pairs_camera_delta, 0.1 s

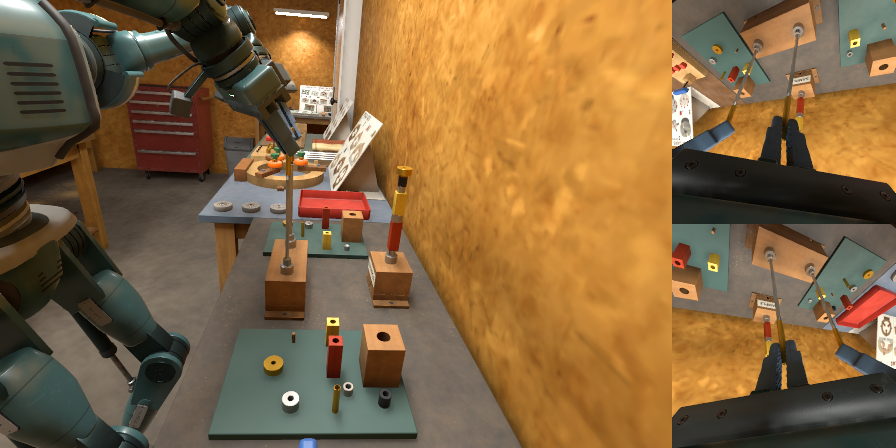R -74 -120 522, 43 62 66, -59 -36 72, 8. L -81 -162 614, 47 88 5, 51 -32 80, 8. Base. Camera 1203, 7 -91 -40

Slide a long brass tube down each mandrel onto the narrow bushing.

R: position x=-1 y=+8 z=+4 grip=-2 | L: position x=-1 y=+8 z=+4 grip=-2 | base forward=+0 left=+0 turn_left=+0.0
